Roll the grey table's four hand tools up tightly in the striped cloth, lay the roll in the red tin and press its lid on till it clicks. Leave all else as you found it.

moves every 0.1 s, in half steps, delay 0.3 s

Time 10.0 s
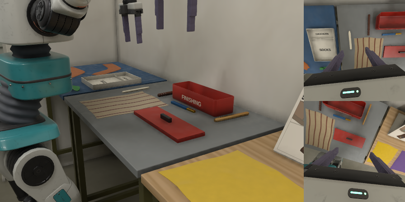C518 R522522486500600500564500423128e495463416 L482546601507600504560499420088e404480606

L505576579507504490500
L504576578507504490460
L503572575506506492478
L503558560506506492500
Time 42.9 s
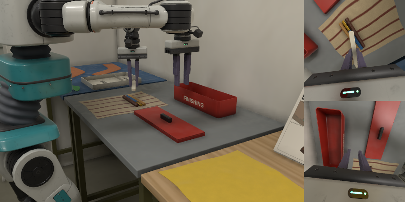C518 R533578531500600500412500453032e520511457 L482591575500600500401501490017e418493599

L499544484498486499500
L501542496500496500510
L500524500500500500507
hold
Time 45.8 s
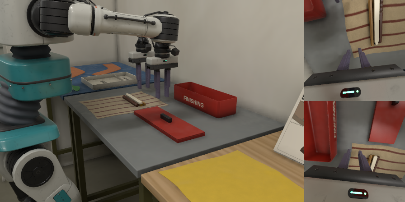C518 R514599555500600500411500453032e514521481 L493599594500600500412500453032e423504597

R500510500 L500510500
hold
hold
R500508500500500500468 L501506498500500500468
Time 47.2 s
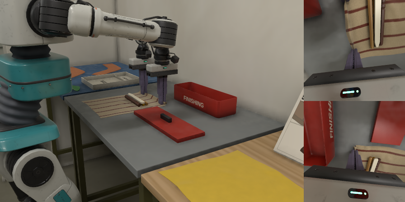C518 R514605555500600500412500453002e513524482 L493605593500600500412500453002e424509596

R463452482501500496500 L465452484501500498500
R458460479502500494500e511472478 L457462480502500497500e466444522
R455474476502500494500 L454472478502500494500
R454488475503500492500 L454486478504500491500
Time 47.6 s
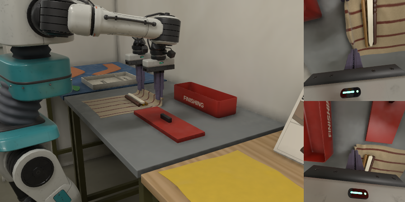C518 R510598553501600501412502453002e515521478 L489598591502600501412502453002e420503599

R454502475504500491500 L454502478504500491500
R458514479504500491500 L458514479504500491500
R462524481503500492500 L463524482504500491500e480498513
R468526483503500492500 L468526483503500492500e482514517
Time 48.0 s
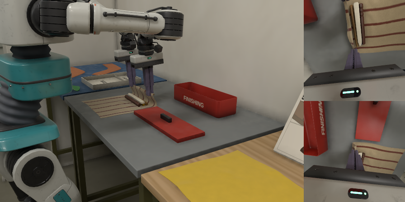C518 R500594547508600504412509453002e517517474 L479594586508600504412509453002e412491604

R472522487503500492514 L474522485502500494514e484522518
R482514491 L486512492502500497500e488516513
R492504497501500498500 L494506498e498508503
R500500500
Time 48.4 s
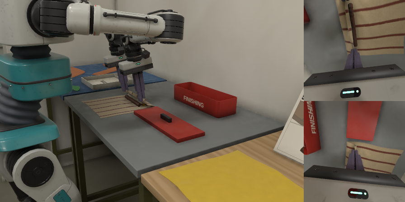C518 R492598543514599507413516454002e517519472 L471598582514599507413516453002e407490607

hold
hold
R498500499 L497500498
R486500492 L484500491e487508510
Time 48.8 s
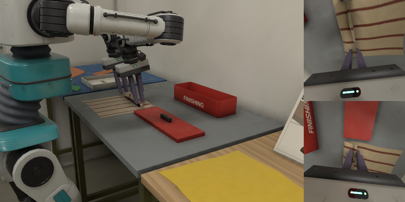C518 R490599542516598508413518454016e517520473 L470599581515599508413517454016e406492609

R468500483499500502516 L468498483500500500516e477512518
R452490477496500509500 L454490478497500508500e480504513
R442480471492500517500 L443480472492500517500e480492510
R426476462490500520500 L425476461490500520500e476482509
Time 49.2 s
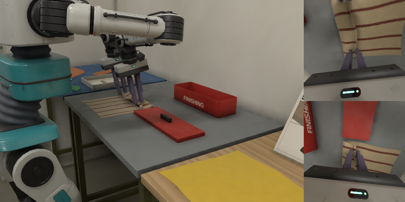C518 R488599541515598508413517454016e517520473 L468599580515599508413517454016e405493609

R408480453488500519500 L406480452490500520500e473480510
R397490450493500512500 L399492451493500512500
R405504451 L405506451e475508514
R434508465 L433508459498502503500e464576531
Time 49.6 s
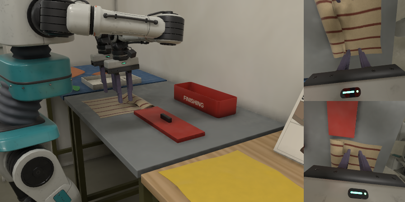C518 R474595533504600502412504453032e517520472 L453595572504600502412505453032e400492612

R463506482 L464504478e456628535
R477504490 L476504495500498503500e455630523
R478502489 L479504494e467606508
R483502490 L483504492e476572502
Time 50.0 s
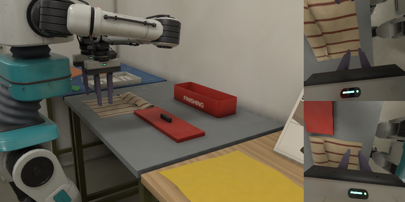C518 R456595524501600500412501453032e515523477 L436595562500600500411500454032e393497616

L492502497e487534500
Le497508500
R500500500
hold
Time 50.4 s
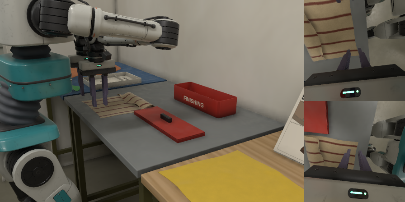C518 R452596522500600500411500453032e514524479 L432596561500600500412500453032e385520619

R502508501 L500508500
R503524502 L502524501
R506536502 L502536501
R503538502 L500540500
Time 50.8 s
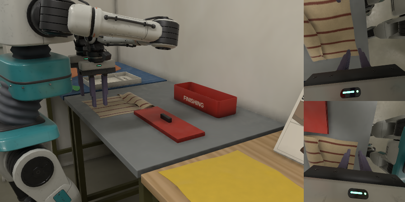C518 R452596522500600500412500453032e514524479 L432596561500600500412500453032e385521619

R500534500 L500534500
R500524500 L500524500
R500514500 L500514500
R500506500
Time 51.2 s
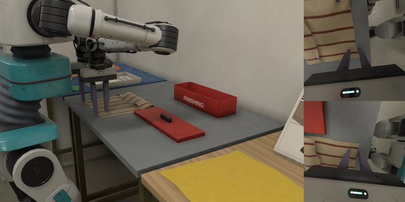C518 R453604522500600500412500453032e513528478 L432604561499600500412499453032e384525618

L500506500500500500500
R500506500499498502468 L500506500500500500490
L500506500500500500490
L500506500499500502490
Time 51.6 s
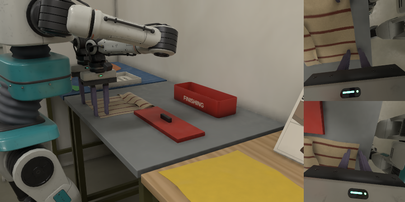C518 R453605522501600500411501453032e513529478 L432606561500600500412500453032e384526618

L497506500499500502490
L496506499499500502490
L497506500499500502490
L497506500499500502490
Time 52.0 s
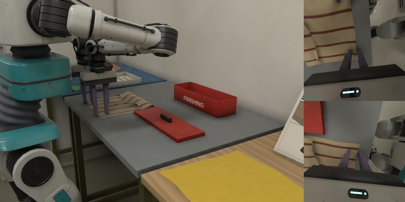C518 R453605523501600500412501453026e513529478 L432606561501600501412501453022e384526618

L496506499499500502494
L496506499499500502494
L496506499500500503494
hold
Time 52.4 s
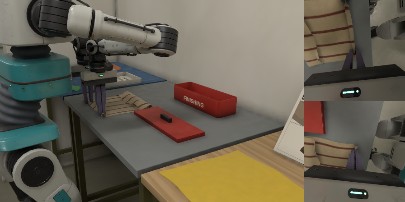C518 R453605523500600500412501453002e513529478 L432606561501600500412501453012e384526618

hold
L497506500499500502495
hold
hold
hold
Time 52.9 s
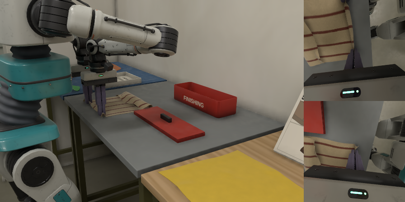C518 R453605523500600500412500453002e513529478 L432606561501600501412501453003e384526618

hold
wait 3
R510480503 L508480506
R524454511 L522452514e509466504
R544432521501502498500 L545430524501500498500
